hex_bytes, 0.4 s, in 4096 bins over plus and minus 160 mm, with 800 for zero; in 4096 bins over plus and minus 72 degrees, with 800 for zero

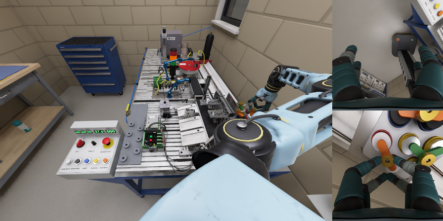R 530 462 466, 0 100 1, -62 0 79, 17, tips 19 -17 130, 19 17 131, -19 5 126, -19 -6 127. L -445 266 -68, 0 100 0, 70 0 72, 112, tips 19 66 131, 19 -66 131, -19 -66 131, -19 66 131. Base. Head -46 46. Camera 571, 0 72 70, 100 0 0

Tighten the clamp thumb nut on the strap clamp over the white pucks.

8127A77FF802800A9EF867FF73E85780090F8A78008AD87080075F869800800800800800800000800800800800800800800800800800800800800800800800800
